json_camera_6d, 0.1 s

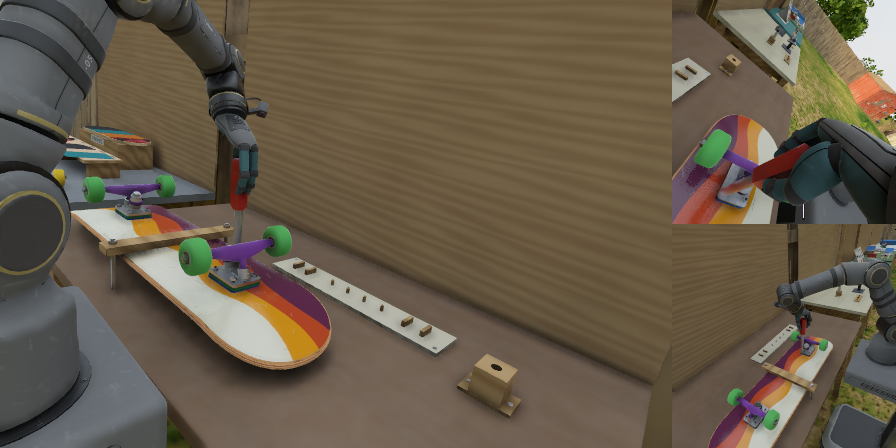R -159 -65 660, -13 95 27, 51 30 -81, 24, tips 12 21 104, 18 57 105, 3 58 105. Base. Camera 377, 14 -95 -28
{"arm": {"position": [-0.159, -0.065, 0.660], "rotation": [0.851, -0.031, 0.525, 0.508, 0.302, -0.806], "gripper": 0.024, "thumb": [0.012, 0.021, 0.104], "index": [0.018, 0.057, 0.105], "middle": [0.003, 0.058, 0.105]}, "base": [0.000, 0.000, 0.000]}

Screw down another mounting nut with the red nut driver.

{"arm": {"position": [-0.159, -0.066, 0.660], "rotation": [0.828, -0.045, 0.559, 0.545, 0.300, -0.783], "gripper": 0.026, "thumb": [0.012, 0.020, 0.104], "index": [0.018, 0.059, 0.105], "middle": [0.003, 0.060, 0.105]}, "base": [0.000, 0.000, 0.000]}
